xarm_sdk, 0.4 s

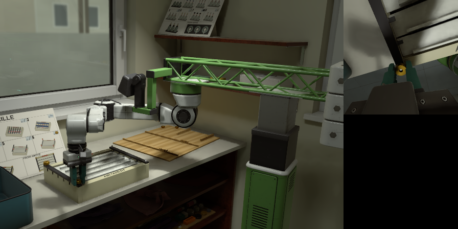R 505 493 93, 1 0 -100, -34 -94 0, 24. Base. Camera -446 1355 678, 51 -82 -25, -84 -54 3
arm.set_servo_cartesian([505.4, 493.4, 92.6, -179.7, -0.3, -19.6])
arm.set_gripper_position(217)
base.move(0.0, 0.0, 0.0)

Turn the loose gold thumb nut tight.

arm.set_servo_cartesian([506.6, 493.4, 92.6, -179.8, -0.3, -27.9])
arm.set_gripper_position(128)
base.move(0.1, 0.1, 0.0)
